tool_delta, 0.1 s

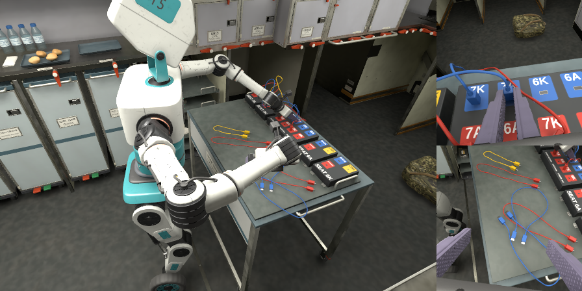R 182 660 691, -2 78 63, 100 0 3, 128. L 446 853 1256, 68 67 29, 39 0 -92, 15. Base. Camera 1728, 1 64 77, 100 -1 0

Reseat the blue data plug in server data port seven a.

R500500500 L499500501499499500511 B500500500
